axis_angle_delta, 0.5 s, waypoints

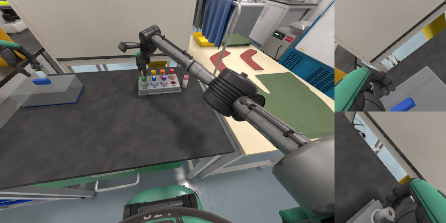R 708 36 906, -1 0 -100, 93 37 0, 17, tips 15 30 124, 24 60 125, 6 62 125, -10 43 56, -22 42 51. L 655 491 977, 1 -1 -100, -100 -1 -1, 39, tips 15 -20 124, 24 -74 125, 7 -74 125, -10 -41 66, -21 -39 59. Base. Head -8 42. Camera 155 -11 1248, 61 -10 -78, -14 -99 2

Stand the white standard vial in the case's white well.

right position: 0.0 0.0 -0.2; rotation: 0.37 -0.90 0.21 0.2; gripper: 0.2; thumb: 0.1 1.5 -0.5; index: -0.2 -0.9 -0.3; middle: 0.0 -0.7 -0.3; ring: 0.0 0.0 0.0; little: 0.1 -0.1 0.1
left gripper: 4.0; thumb: 0.0 0.0 0.0; index: 0.0 0.0 0.0; middle: 0.0 0.0 0.0; ring: 0.0 0.0 0.0; little: 0.0 0.0 0.0
base: 0.0 0.0 0.0
